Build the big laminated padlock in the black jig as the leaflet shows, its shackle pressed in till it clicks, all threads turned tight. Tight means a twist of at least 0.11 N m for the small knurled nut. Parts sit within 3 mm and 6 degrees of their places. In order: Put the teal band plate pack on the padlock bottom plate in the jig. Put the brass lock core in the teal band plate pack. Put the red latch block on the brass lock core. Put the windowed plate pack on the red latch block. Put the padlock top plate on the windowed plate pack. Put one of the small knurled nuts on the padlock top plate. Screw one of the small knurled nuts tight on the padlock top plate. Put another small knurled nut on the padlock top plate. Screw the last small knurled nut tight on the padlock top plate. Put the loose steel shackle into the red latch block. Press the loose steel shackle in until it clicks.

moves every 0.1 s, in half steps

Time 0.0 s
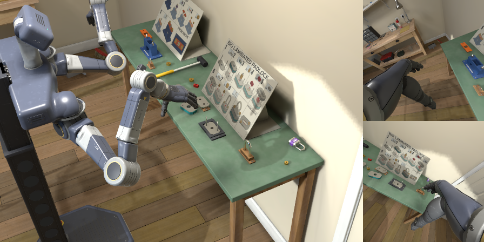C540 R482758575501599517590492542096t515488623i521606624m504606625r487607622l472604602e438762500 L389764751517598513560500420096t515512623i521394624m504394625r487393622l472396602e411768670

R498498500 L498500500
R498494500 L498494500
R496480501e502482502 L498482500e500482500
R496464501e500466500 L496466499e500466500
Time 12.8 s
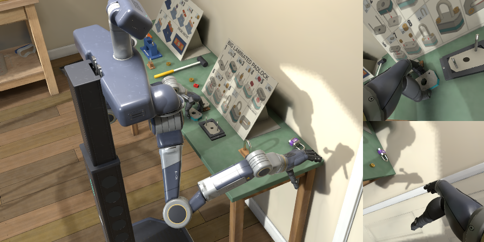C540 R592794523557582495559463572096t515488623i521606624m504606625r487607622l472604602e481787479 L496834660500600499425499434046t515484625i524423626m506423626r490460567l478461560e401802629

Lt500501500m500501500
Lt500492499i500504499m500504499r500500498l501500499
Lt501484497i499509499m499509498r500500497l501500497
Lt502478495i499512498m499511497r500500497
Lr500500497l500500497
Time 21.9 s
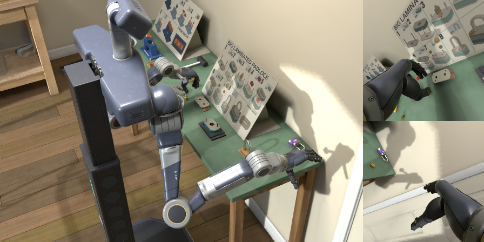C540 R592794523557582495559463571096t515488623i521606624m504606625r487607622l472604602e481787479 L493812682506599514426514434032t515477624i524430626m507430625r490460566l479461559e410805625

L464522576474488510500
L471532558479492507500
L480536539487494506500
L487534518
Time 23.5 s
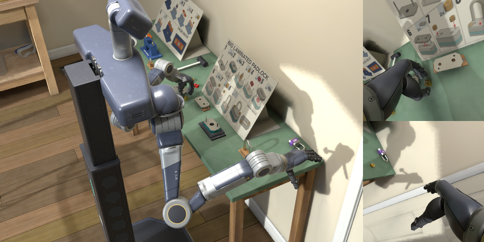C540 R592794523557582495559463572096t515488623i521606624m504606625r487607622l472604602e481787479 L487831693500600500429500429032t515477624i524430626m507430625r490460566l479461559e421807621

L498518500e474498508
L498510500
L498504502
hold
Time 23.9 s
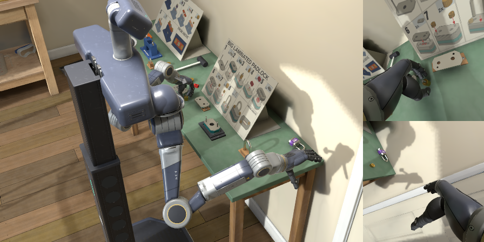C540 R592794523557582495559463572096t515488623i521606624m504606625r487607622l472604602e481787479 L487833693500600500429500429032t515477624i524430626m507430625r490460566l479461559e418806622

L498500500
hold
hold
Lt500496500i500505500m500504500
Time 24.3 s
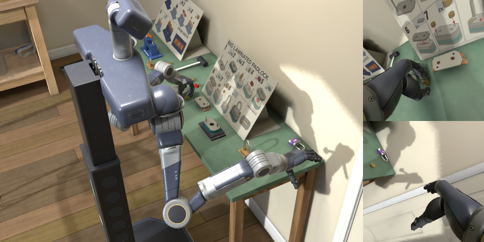C540 R592794523557582495559463572096t515488623i521606624m504606625r487607622l472604602e481787479 L487833693500600500430500429032t515477624i524430626m507430625r490460566l479461559e418806622

Lt500495500i500506500m500505500
Li500506500m500505500
Lt500496500i500506500m500505500
Lt500496500i500506500m500505500
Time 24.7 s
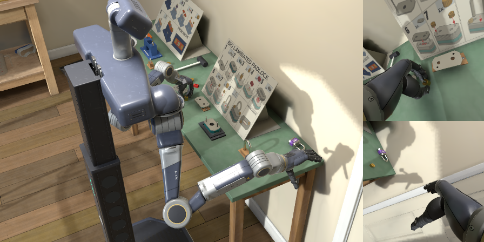C540 R592794523557582495559463572096t515488623i521606624m504606625r487607622l472604602e481787479 L487833693500600500429500429018t515471624i524438626m507437625r490460566l479461559e418806622

Li500506500m500505500
Lt500496500i500506500m500505500
Lt500499500i500502500m500501500
Lt501494498i499503498m500502498r500500499l500500499
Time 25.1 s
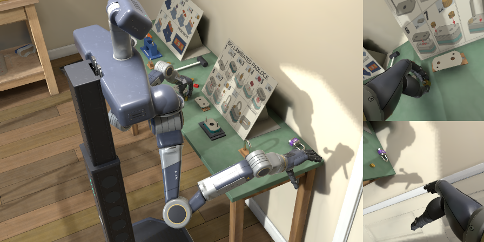C540 R592794523557582495559463572096t515488623i521606624m504606625r487607622l472604602e481787479 L487833693500600500429500429014t515470625i524442626m507439626r490460566l479461559e418806622

Lt501488496i499505497m499505497r500500497l500500497
Lt502485495i498507497m499506497
Lt501487496r500500497l501500497
Lm500507498r500500497
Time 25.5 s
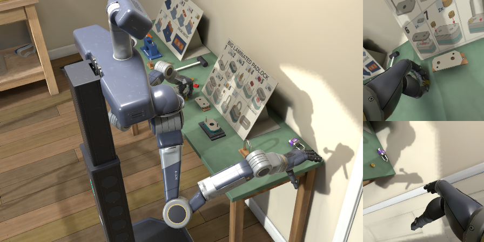C540 R592794523557582495559463572096t515488623i521606624m504606625r487607622l472604602e481787479 L487833693500600500429500429012t515468624i523442625m506440625r490460563l479461556e418806622

Lt501490497m500506498r500500497l501499498
Lt501492498i499505498m500505498r500500497l500500498
L498496500r500500497l500500498
L498480500l500500498
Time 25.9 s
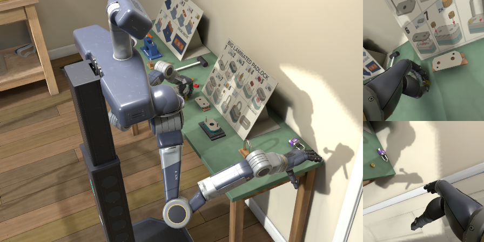C540 R592794523557582495559463572096t515488623i521606624m504606625r487607622l472604602e481787479 L487832693500600500429500429012t515468624i523442625m506440625r491460559l479460553e418806622

L498460500m500504498r500499498l500499498
L498436500
L501418496
L507412479500504500500t500490498r499499499l500499499
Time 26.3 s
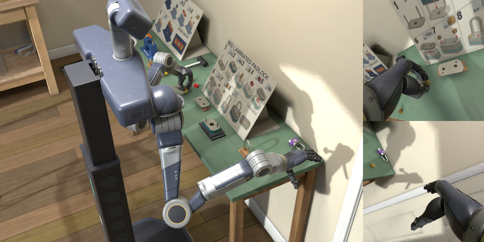C540 R592794523557582495559463572096t515488623i521606624m504606625r487607622l472604602e481787479 L488818692500600500429500429012t515468624i523442625m506440625r491459557l479459552e432807619

L519416456500508500500t500489497i499506499m500505498
L530440434500512500500t501487496i499506498r499499499
L539464415500514500500t501487496i499507498m500507498r500499499
L543484405500516502500m500507497
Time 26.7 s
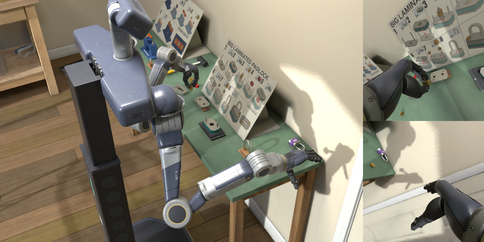C540 R592794523557582495559463571096t515488623i521606624m504606625r487607622l472604602e481787479 L496806676500600501423501436012t515468624i524442625m506440625r490458556l478458551e439806618

L545494404498518500500r500499499
L547500406498518500500
L547500406498516500500
L545502404498516500500
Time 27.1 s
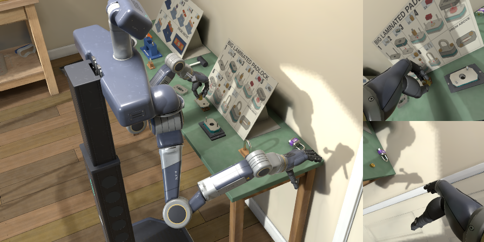C540 R592794523557582495559463572096t515488623i521606624m504606625r487607622l472604602e481787479 L506806655500600500416500446012t515468624i524443625m506440625r490457556l478458551e432807618

L545504406500518500500
L542516409500516500500
L539532417498514500500
L524548447498510500500
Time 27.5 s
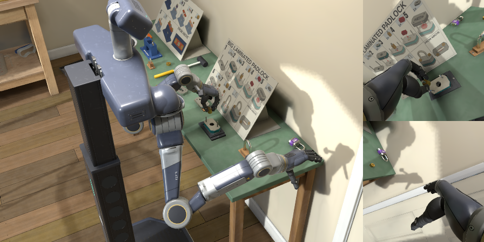C540 R592794523557582495559463571096t515488623i521606624m504606625r487607622l472604602e481787479 L515811636500600500410500457012t515468624i524443625m506440625r490457556l478458551e431807619

L510558477
L499552496
L498536502
L498516502
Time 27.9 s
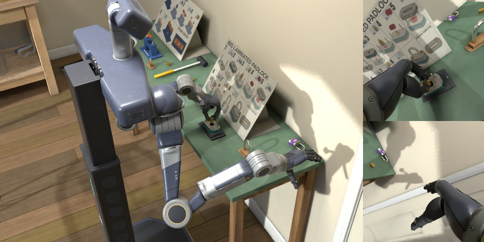C540 R592794523557582495559463572096t515488623i521606624m504606625r487607622l472604602e481787479 L516821635500600500410500457012t515468624i524443625m506440625r490457556l478458551e424807624

hold
hold
hold
L498502502
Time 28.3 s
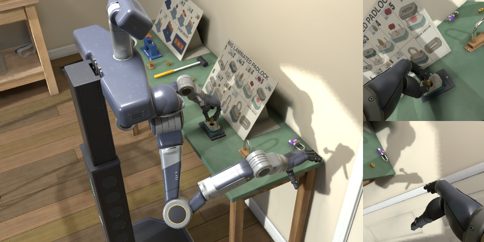C540 R592794523557582495559463571096t515488623i521606624m504606625r487607622l472604602e481787479 L516821635500600500410500457012t515468624i524443625m506440625r490457556l478458551e424807624

L498506502498500498500
L498510502496502497500
L499512504496502499500
L499512504
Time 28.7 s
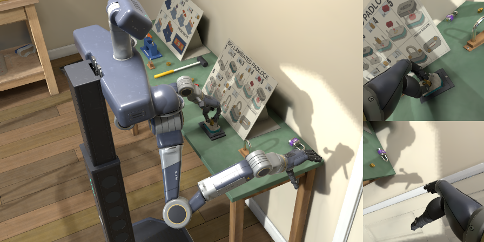C540 R592794523557582495559463571096t515488623i521606624m504606625r487607622l472604602e481787479 L516824635500600497409499458012t515468624i524443625m506440625r490457556l478458551e422807625

L498510502
L496506499
L498504500
hold
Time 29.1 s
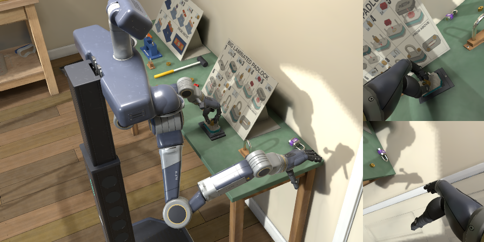C540 R592794523557582495559463571096t515488623i521606624m504606625r487607622l472604602e481787479 L517825635500600497409499458012t515468624i524443625m506440625r490457556l478458551e421807626

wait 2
L498500500
L496502499
L496504501
L498506502
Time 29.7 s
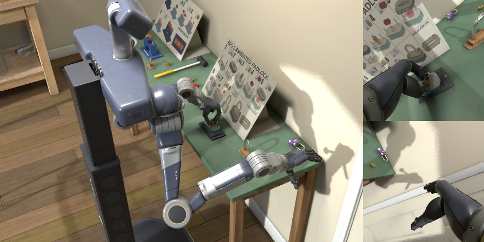C540 R592794523557582495559463571096t515488623i521606624m504606625r487607622l472604602e481787479 L516826635500600498409499458012t515468624i524443625m506440625r490457556l478458551e421807626

hold
L498502500
hold
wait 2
Lt501493498i499503499m500503499
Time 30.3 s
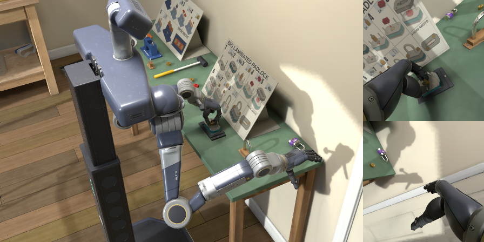C540 R592794523557582495559463571096t515488623i521606624m504606625r487607622l472604602e481787479 L517827635500600497409499458012t515468624i524443625m506440625r490457556l478458551e420807627

Lt500501500i500501500m500501500
Lt500501500i500498500m500499500
Lt500502500i500497500m500497500
Lt500503500i500496500m500496500
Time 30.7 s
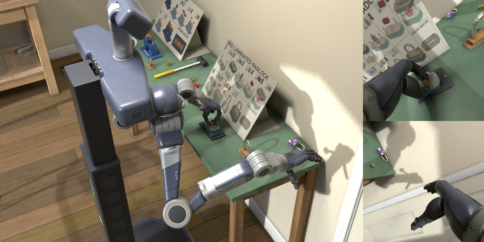C540 R592794523557582495559463571096t515488623i521606624m504606625r487607622l472604602e481787479 L517827635500600497409499458016t514470624i524441626m507438625r490457556l478458551e420807627

Lt500507500i500489500m500492500r500501502l500501501
Lm500493500r500503503l501503503
Lr500502506l500502505
Lt501501500r500501504
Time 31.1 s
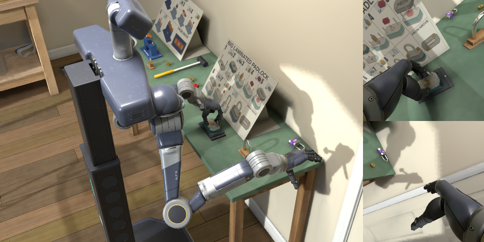C540 R592794523557582495559463571096t515488623i521606624m504606625r487607622l472604602e481787479 L517827635500600498409499458031t514477624i524430626m507430625r490460560l479461554e420807627

Ll500500502
Lr500500502l501500502
Lr500500502
Lr500500502
Lr500500502l500500502
Lr500500502
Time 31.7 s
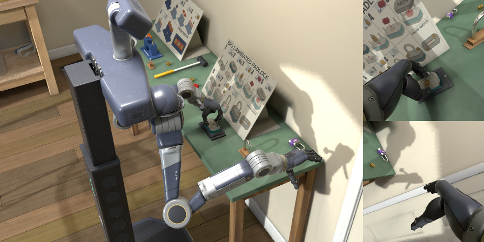C540 R592794523557582495559463571096t515488623i521606624m504606625r487607622l472604602e481787479 L517827635500600497409499458032t515477624i524430626m507430625r490460564l479461558e420807627

L498490502t500498500i500502500m500502500r500500502
L496474501t501491499i499506499m500505499r500500499l500500499
L494456511500498498500t500497499i500503499m500502499r500500501l500500501
L492442527503494494500t500501500i500499500m499500500
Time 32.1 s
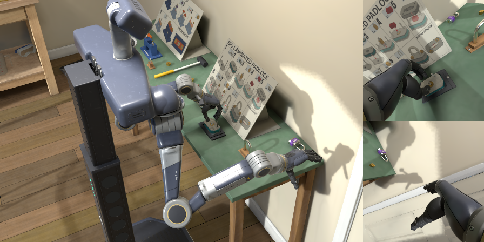C540 R592794523557582495559463571096t515488623i521606624m504606625r487607622l472604602e481787479 L516820637502600498410500457023t516472623i524434625m507433625r490460565l478461559e423807625

L486444551505490491500m500498501
L480458576508484487500
L478472594509482483500
L477482600509482481500e465496519
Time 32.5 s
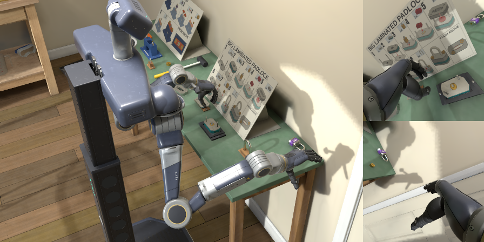C540 R592794523557582495559463571096t515488623i521606624m504606625r487607622l472604602e481787479 L513812654512599504416513447028t515475624i524431625m506431626r490460566l478461560e421807624

L477488600508480485500e469496516
L477490598506480487500e490498500
L479496600503480492500e515502482
L479498602503480496500e552506465
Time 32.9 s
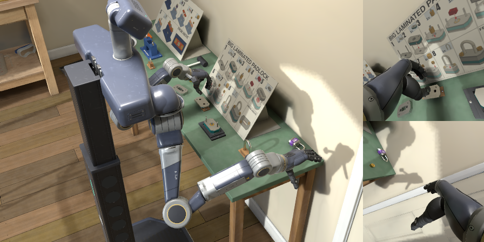C540 R592794523557582495559463572096t515488623i521606624m504606625r487607622l472604602e481787479 L509810676519598510426521436028t515475624i524431625m507431626r490460566l478461560e420807624

L481500600500480500500e597502450
L481504600495480505500e637492450
L483508601493480509500e655476475
L483510603492480513500
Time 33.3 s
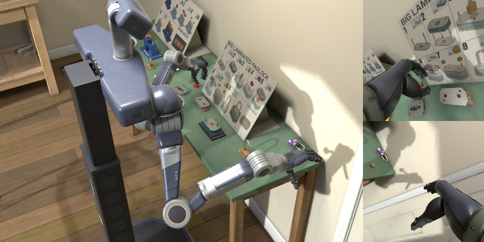C540 R592794523557582495559463571096t515488623i521606624m504606625r487607622l472604602e481787479 L505812698513599508436514425028t515475624i524431625m507431626r490460566l478461560e447805616

L483514603490480515500
L481518600490482515500
L483528584492484513500
L489538557495488509500
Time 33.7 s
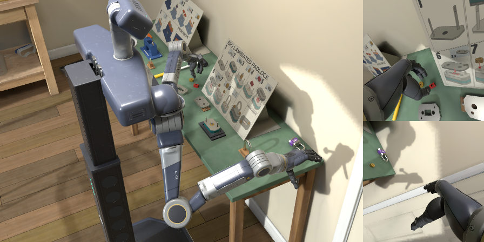C540 R592794523557582495559463572096t515488623i521606624m504606625r487607622l472604602e481787479 L501817718502600501445502416028t515475624i524431625m507431626r490460566l478461560e468796626

L494542529497494506500
L496538512
L498526502
hold
